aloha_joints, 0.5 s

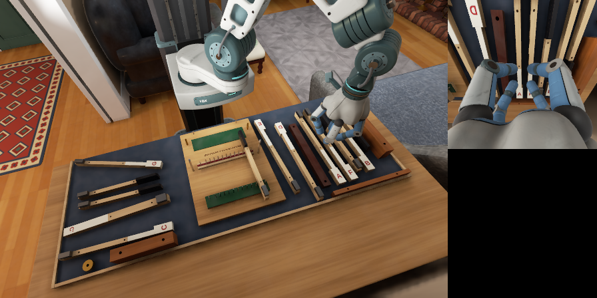R joints -32 -11 17 117 0 46 -2, 453 316 96, -1 -1 -100, 72 69 -1, 33, tips 0 -26 158, 27 0 157, 0 26 157, -27 0 158. Torso joints 540. Base. Camera 751 -75 621, -55 11 -83, 29 96 -6
[-0.551, -0.191, 0.303, 2.038, 0.004, 0.811, -0.027, 0.21, 0.000, -0.026, 0.158, 0.027, 0.000, 0.157, 0.000, 0.026, 0.157, -0.027, 0.000, 0.158, 0.540, 0.000, 0.000, 0.000]

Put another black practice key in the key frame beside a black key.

[-0.632, -0.197, 0.498, 1.882, 0.000, 0.764, 0.062, 0.21, 0.000, -0.026, 0.158, 0.026, 0.000, 0.157, 0.000, 0.026, 0.157, -0.027, 0.000, 0.158, 0.540, 0.000, 0.000, 0.000]
